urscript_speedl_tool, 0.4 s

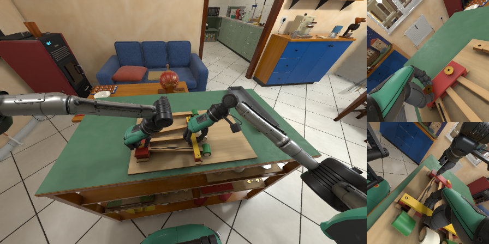R 57 432 319, -5 100 -1, -99 -5 -15, 18, tips 14 31 124, 23 64 125, 6 64 125, -10 43 56, -22 42 51. L -162 418 287, -3 100 1, 100 3 -8, 18, tips 15 -30 124, 24 -62 125, 7 -64 125, -10 -42 56, -22 -42 51. Base. Head -8 37. Camera 485, 1 71 71, 100 -2 0

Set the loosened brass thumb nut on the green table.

speedl(in_tool([0.000, 0.000, 0.000, 0.00, 0.00, 0.00]), a=5) # right
rq_move(247) # right
set_thumb([0.000, 0.000, 0.000]) # right
set_index([0.000, 0.000, 0.000]) # right
set_middle([0.000, 0.000, 0.000]) # right
set_ring([0.000, 0.000, 0.000]) # right
set_little([0.000, 0.000, 0.000]) # right
speedl(in_tool([0.001, 0.001, -0.006, -0.01, 0.00, -0.50]), a=5) # left
rq_move(245) # left
set_thumb([0.000, 0.000, 0.000]) # left
set_index([0.000, 0.000, 0.000]) # left
set_middle([0.000, 0.000, 0.000]) # left
set_ring([0.000, 0.000, 0.000]) # left
set_little([0.000, 0.000, 0.000]) # left
set_base([0.000, 0.000, 0.000])
set_head([0.00, 0.00])
